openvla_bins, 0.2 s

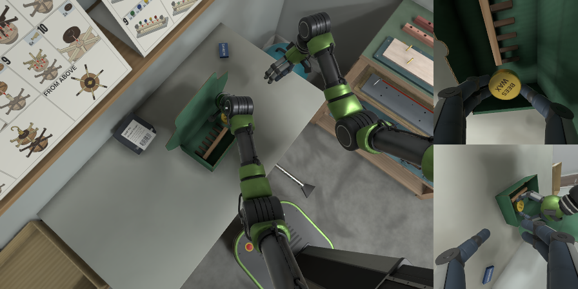R 211 -246 1089, -59 57 57, -59 17 -79, 52, tips 0 -35 145, 12 34 147, -12 34 147. L 44 -112 1159, 8 25 96, -62 -75 25, 45, tips 0 31 145, 12 -32 146, -12 -30 147. Base. Camera 1159, -1 -28 -96

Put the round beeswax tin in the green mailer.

128 128 128 128 128 128 105 128 128 128 128 128 128 128 128 128 128 134 149 127 129 127 61 128 128 128 128 128 128 128 128 128 128 128 128
